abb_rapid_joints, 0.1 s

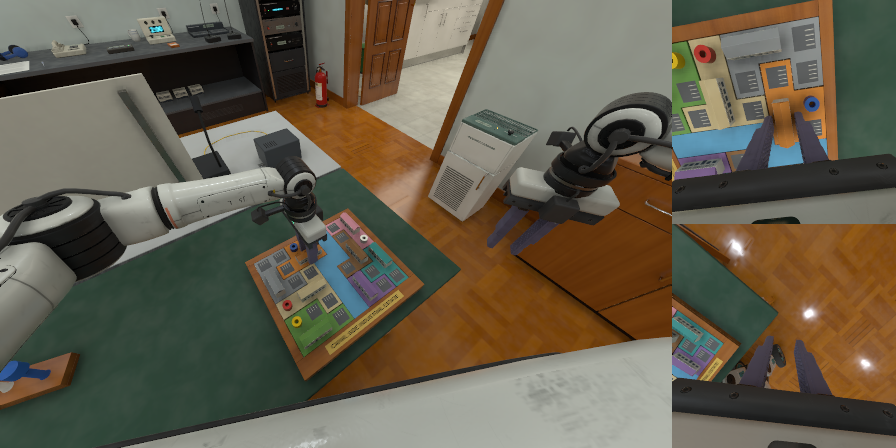R joints 111 87 -111 119 -89 90 -116, 349 -410 948, 0 0 -100, -54 -84 0, 34. L joints 76 10 -93 77 -102 82 3, 477 6 820, 0 0 -100, 91 42 0, 34. Torso joints 379. Base. Camera 145 -13 1342, 62 -11 -77, -17 -99 0
T_ROB_R: MoveAbsJ [111.2,87.3,-111.2,119.2,-89.3,89.6,-115.8], vmax, fine, tool0;
T_ROB_R: g_MoveTo 34.3;
T_ROB_L: MoveAbsJ [76.1,9.6,-93.3,76.5,-102.1,81.6,3.1], vmax, fine, tool0;
T_ROB_L: g_MoveTo 34.4;
Set_torso [378.7];
Set_base [0.0,0.0,0.0];

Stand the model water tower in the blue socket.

T_ROB_L: MoveAbsJ [77.2,10.0,-92.6,77.5,-101.2,82.7,3.5], vmax, fine, tool0;
Set_base [0.1,0.1,0.0];
